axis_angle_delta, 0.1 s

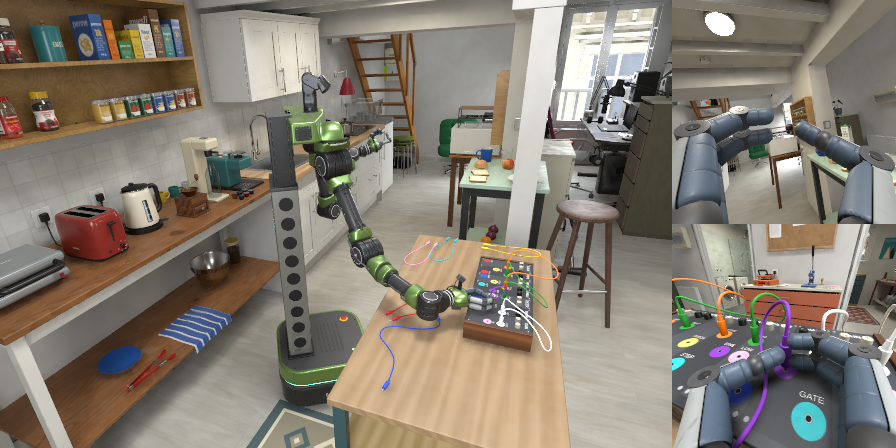R 518 -728 90, 97 -25 -5, -24 -97 10, 2, tips 0 -8 126, 12 11 130, -12 11 130. L 502 470 448, 69 52 51, 69 -69 -22, 21, tips 0 20 130, 12 -18 131, -12 -18 131. Base. Camera -171 -1774 877, 15 91 -39, 98 -18 -5

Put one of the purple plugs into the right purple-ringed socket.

right position: -0.1 0.0 -1.1; rotation: 0.84 0.51 -0.19 0.2; gripper: 0.0; thumb: 0.0 1.8 -1.3; index: 0.0 -1.7 -1.1; middle: 0.0 -1.8 -1.2
left position: 0.0 -0.1 0.0; rotation: 0.98 0.19 0.03 0.1; gripper: 2.1; thumb: 0.0 0.0 0.0; index: 0.0 0.0 0.0; middle: 0.0 -0.1 0.0
base: 0.0 0.0 0.0
